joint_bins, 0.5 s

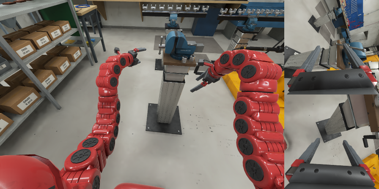R joints 69 29 -36 12 11 -37 122, 693 -237 721, 38 24 -89, 87 -43 26, 80. L joints 11 20 -5 22 24 -26 -126, 843 95 800, 87 -40 -28, 12 -38 92, 80. Torso joints 291. Camera 164 9 1158, 69 8 -72, 12 -99 0

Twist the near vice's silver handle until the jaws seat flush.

done
